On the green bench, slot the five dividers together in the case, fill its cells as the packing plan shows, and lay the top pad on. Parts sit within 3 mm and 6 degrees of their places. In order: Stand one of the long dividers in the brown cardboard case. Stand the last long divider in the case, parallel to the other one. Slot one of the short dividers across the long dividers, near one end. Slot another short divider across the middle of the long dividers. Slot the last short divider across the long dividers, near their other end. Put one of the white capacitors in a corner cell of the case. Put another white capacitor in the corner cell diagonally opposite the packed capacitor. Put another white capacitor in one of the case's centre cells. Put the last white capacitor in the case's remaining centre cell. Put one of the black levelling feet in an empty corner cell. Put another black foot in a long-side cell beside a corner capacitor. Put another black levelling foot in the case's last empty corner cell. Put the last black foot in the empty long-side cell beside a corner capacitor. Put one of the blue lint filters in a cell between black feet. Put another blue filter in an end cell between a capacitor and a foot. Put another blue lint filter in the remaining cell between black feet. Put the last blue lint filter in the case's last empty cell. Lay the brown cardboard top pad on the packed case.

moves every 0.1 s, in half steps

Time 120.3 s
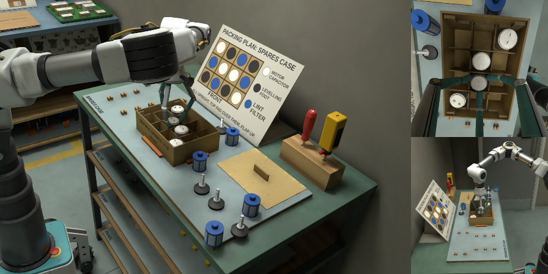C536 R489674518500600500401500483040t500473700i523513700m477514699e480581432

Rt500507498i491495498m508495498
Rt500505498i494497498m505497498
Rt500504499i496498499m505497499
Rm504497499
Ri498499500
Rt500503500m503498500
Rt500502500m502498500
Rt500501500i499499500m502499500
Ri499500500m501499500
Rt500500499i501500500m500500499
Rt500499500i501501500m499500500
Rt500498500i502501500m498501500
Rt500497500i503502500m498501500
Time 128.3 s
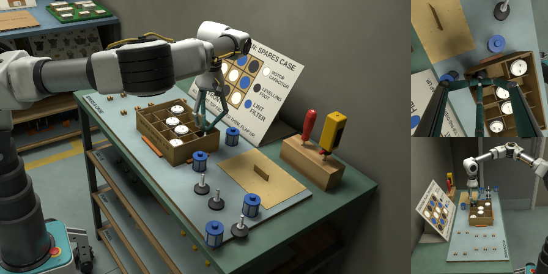C536 R516671503500600500403500524004t500492699i507505699m493505699e479583423

R497524500t500509497i487493494m513492494
R497510503t500503499i495498498m505497498
Rt500499500i501500500m499500500
Rt500499500i501501500m499501500
R497498500t500498500i501501500m499501500
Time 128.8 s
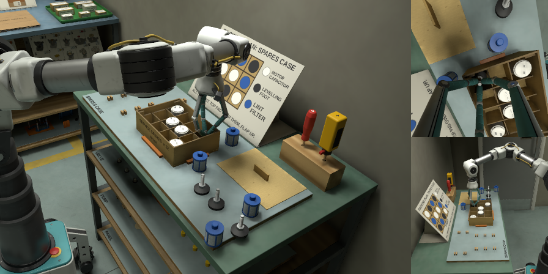C536 R516674503500600500403500524008t500490699i509506699m491506700e480584424

Rt500498500i502501500m498501500
Rt500496500i503502500m497502500
Rt500498500m496502500
Rt500498500i502501500
R496494501t500498500
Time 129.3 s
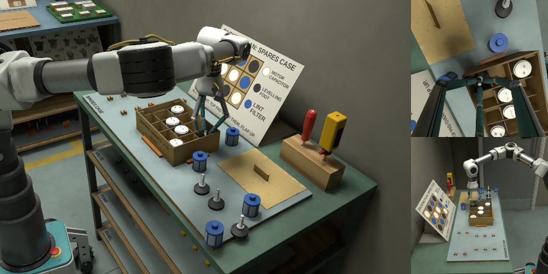C536 R516674503500600500403500524016t500486699i512508699m487508700e480584423

R496470501i501500500
R497444497t500497501i503501500m498501500
R496430473501492501500t500497501m497501500
R495436443501482501500t500497500
R493460412500472500500
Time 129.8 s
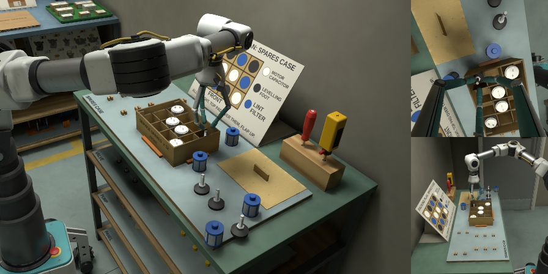C536 R515663497500600501402500518023t500482700i515509699m484509700e477581418

R493484392500466500500
R492500382500464500500
R494504381500462500500e457526400
R491504381499462501500e452528404
R492504382499462501500e452532413
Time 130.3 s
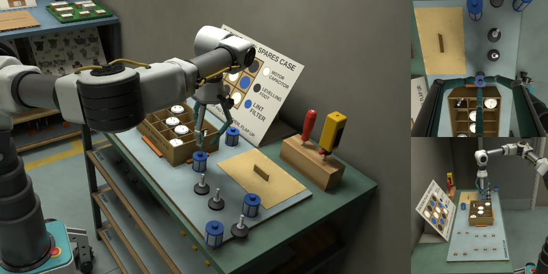C536 R514663471500600501401500489024t500482699i515509699m484509700e468585396

R492506388499464501500e451532420
R493508398499468499500
R493514426499476499500
R494522456497486500500
R496518484
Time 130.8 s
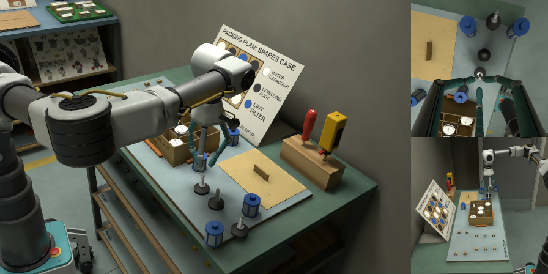C536 R513667453500600501405500470024t500482699i515509699m484509700e459592382

R497508497499498501500
hold
hold
hold
R499510504499500499500
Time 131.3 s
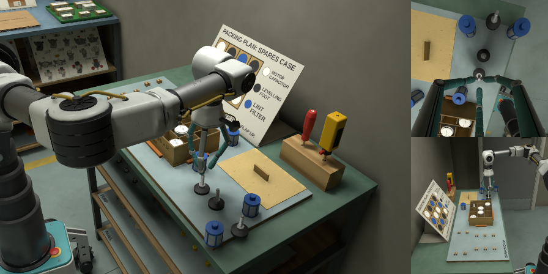C536 R513668452499600500405499470024t500482699i515509699m484509700e459592382

R497524506
R497534506
R497534503t500502500i498499500m503498500
R496524501t500504500i496498500m505497500
R496516501t500504500m505497500
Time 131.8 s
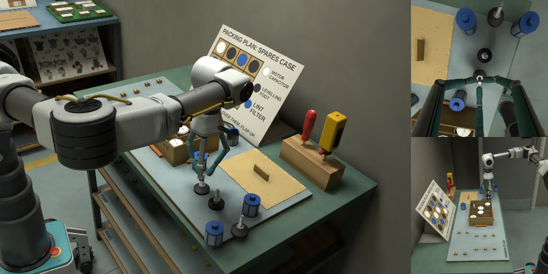C536 R513674453500600500405500470017t500484699i513508699m487507700e460594382

Rt500504500i496498500m505497500
R497504500t500504500i496498500m505497500
Rt500504500i496497500m505497500
R497498500t500504500i496497500m505497500
Rt500504500i500500499m501500499
Rt500502499i496498498m505498498
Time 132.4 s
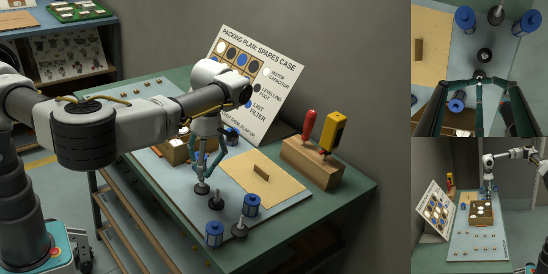C536 R513675453500600500405500470007t500490700i509505700m492504701e460594382

Rt500506497i489494495m512494494
R497492503t500511495i483490493m518489492
R496466501t500512495i482490492m519489491
R496432504m518490492
R488402514501496499500
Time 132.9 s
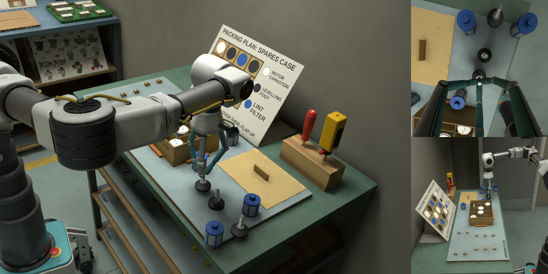C536 R513671453500600500405500470004t500491698i508504699m494503699e459594382

R478392532500494500500e503466511
R461414563499488499500e514458529
R443444591499482499500e525460543
R432472608499478501500e529466547
R426484613500478500500e533470557
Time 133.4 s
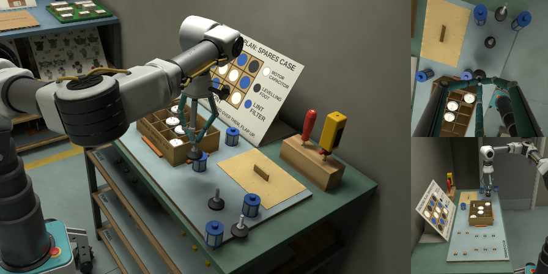C536 R505655467501600500408501460004t500491698i508505699m494503699e463585389

R426488613500478500500e533470560
R427488615500478500500e534468570
R429488610501478501500e533470574
R433492603501480501500e530476571
R448504578501484501500e523488556
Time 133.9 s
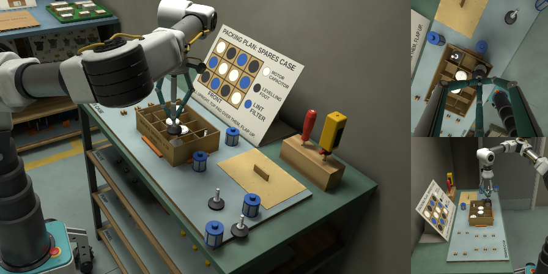C536 R489653492501600499416500445004t500491698i508505699m494503699e471577406

R465516550e515498533
R484514524503496500500
R493508507
hold
hold
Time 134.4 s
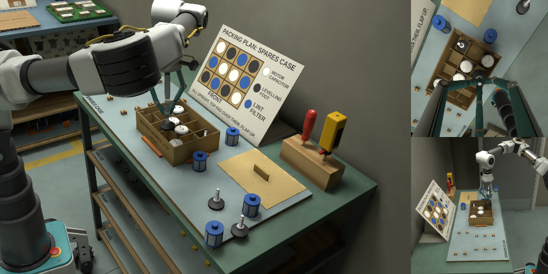C536 R485655499500600500419501442004t500491698i508505699m494503699e473576411

hold
hold
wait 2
R493504501
R490514501499500501500
R490538501
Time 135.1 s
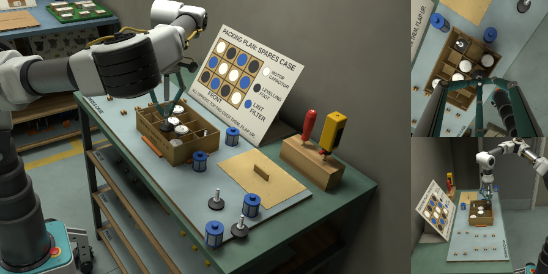C536 R484657499500600500419500442004t500491698i508505699m494503699e473577411

R496558501
R499572501
R500574503
R499558504
R499538501t500508497i486493494m514493494
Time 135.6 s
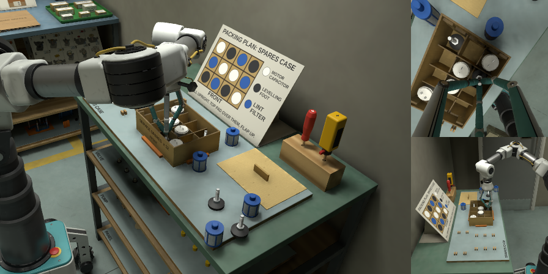C536 R485672499499600500419499442004t500491698i508505699m494503699e476583412

R499518501t500503499i495498498m505498498
R497508500t500499500i501500500m499500500
Rt500499500i501501500m499501500
Rt500498500i502501500m499501500
Rt500498500i502501500m498501500
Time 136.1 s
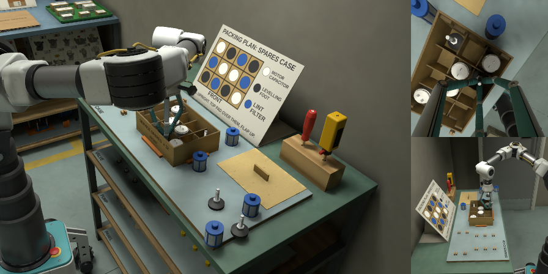C536 R485674499500600500419500442009t500489698i510506699m492505700e476584412

Rt500497500i502501500m498501500
Rm497502500
R499492501i501501500m496502500
R499464501t500499501i501501500m497502500e493484496
R500436497t500497501i503502500m496502500e488476487
R516428471t500496501i504502500m497502500e478480463
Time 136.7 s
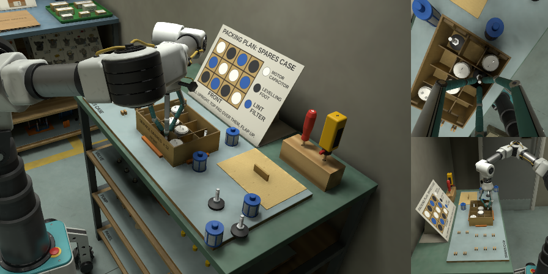C536 R485669499500600500419500442017t500485699i513508699m486507700e475582412

R535440438499500499500
R555466410
R566486395
R568500389
R570504388e460532424
